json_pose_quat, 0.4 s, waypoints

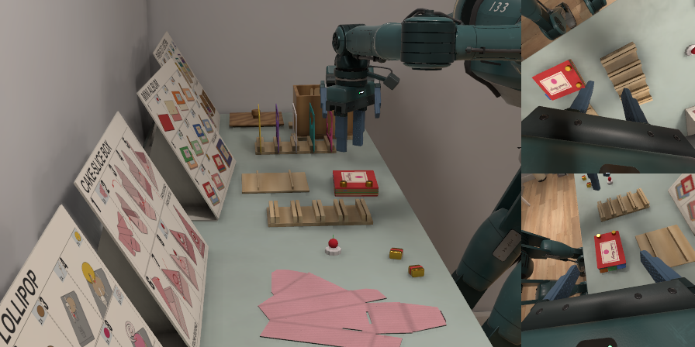R 379 -177 150, 5 75 -66, 100 -7 1, 110. L 416 80 145, 1 0 -100, 64 77 1, 50. Base. Camera 644 1780 597, -3 -96 -29, -100 3 -2
{"right": {"position": [0.379, -0.177, 0.150], "rotation": [0.278, -0.665, -0.624, -0.301], "gripper": 0.110}, "left": {"position": [0.416, 0.080, 0.145], "rotation": [0.003, 0.341, 0.940, 0.004], "gripper": 0.050}, "base": [0.000, 0.000, 0.000]}

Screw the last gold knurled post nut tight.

{"done": true}
